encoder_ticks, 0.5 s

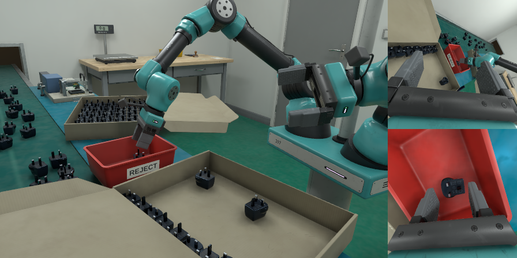R joints -1 48 86 132 -27 38, 733 -169 95, 43 -2 -90, -4 -100 1, 53. L joints 19 11 118 102 42 72, 560 291 336, 84 -50 -20, -32 -75 58, 94. Camera 960 710 464, -40 -85 -34, -91 42 3
2041,2592,3030,3553,1744,2477,53,2263,2173,3392,3207,2527,2869,94

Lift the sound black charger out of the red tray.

2055,2624,3017,3543,1765,2484,53,2263,2173,3392,3207,2527,2869,94
